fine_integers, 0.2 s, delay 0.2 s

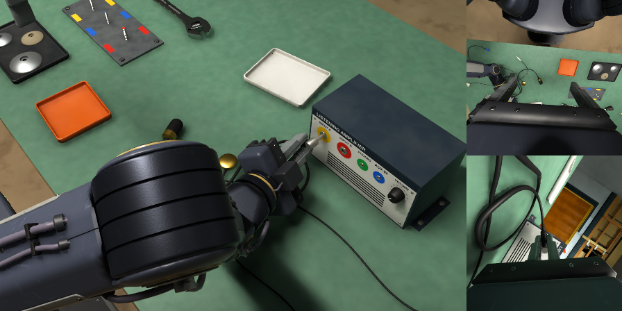R 598 -231 61, 94 27 -20, -1 61 79, 11. L 309 -10 374, 0 0 -100, 0 100 0, 110. Camera 208 -580 690, 36 51 -78, 77 -63 -5
59770,-23123,6150,6097,17514,8690,1122,30875,-1012,37380,3,-31399,-24,11000

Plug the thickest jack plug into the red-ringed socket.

57861,-23188,6200,6074,17683,8738,0,30873,-960,37386,10,-31409,-12,11000
